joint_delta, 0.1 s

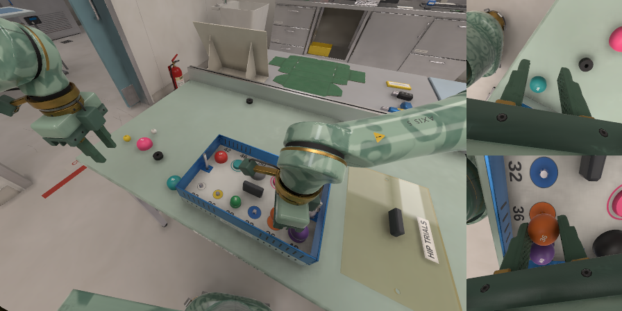R joints 112 26 -101 132 -117 95 -9, 346 -70 86, 0 0 -100, 100 -7 0, 33. L joints 102 78 -76 124 141 -126 6, 411 353 162, 1 0 -100, 100 8 1, 36. Torso joints 228. Base. Camera 192 11 457, 64 9 -76, 14 -99 0

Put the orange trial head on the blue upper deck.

R485499485503481491510467 B500500500
